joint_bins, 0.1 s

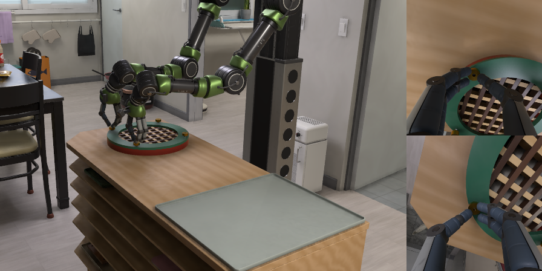R joints -11 24 76 -36 -85 -114, 643 -171 906, -1 2 -100, -55 83 2, 8, tips 0 -12 145, 12 13 147, -12 13 147. L joints -11 30 68 37 -84 110, 647 52 907, 0 2 -100, 15 -99 -2, 12, tips 0 14 146, 12 -14 147, -12 -15 148. Torso joints 690. Base. Camera 1510 1632 1527, -57 -76 -32, -81 59 3

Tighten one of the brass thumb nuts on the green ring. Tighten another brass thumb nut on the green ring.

133 124 134 154 143 83 17 128 128 128 128 128 128 128 128 128 124 123 135 103 144 173 21 128 128 128 128 128 128 128 128 128 128 128 128 128
